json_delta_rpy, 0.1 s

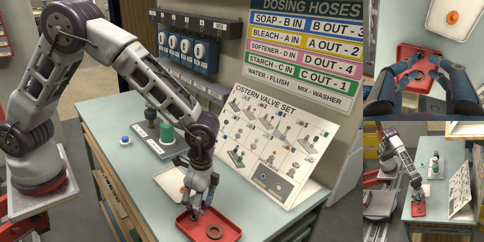R 665 -433 60, 0 0 -100, 92 40 0, 21, tips 19 -19 147, 18 18 147, -18 18 147, -18 -18 146. Camera 350 -830 621, 47 73 -49, 84 -54 0

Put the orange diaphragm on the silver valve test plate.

{"arm": {"position": {"x": 8.1, "y": 19.7, "z": -2.4}, "rotation": {"roll": 0.0, "pitch": 0.0, "yaw": 4.8}}}
